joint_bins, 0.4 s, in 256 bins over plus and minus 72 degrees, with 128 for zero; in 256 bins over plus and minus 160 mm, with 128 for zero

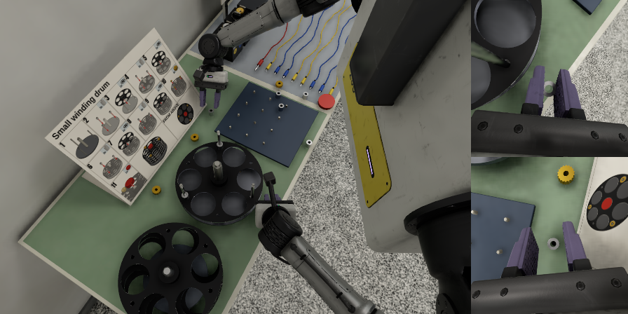R joints -2 48 -25 74 100 -60 75, 341 -396 65, 9 67 -74, 99 -14 0, 34. L joints -17 14 -48 102 29 -51 127, 156 -61 71, 1 -67 -74, -100 -1 -1, 16. Torso joints 562. Base. Camera 243 225 880, 1 -46 -89, -100 -1 -1

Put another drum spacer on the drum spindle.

128 128 128 128 128 128 128 91 142 129 127 150 139 93 130 0 128 128 128 128
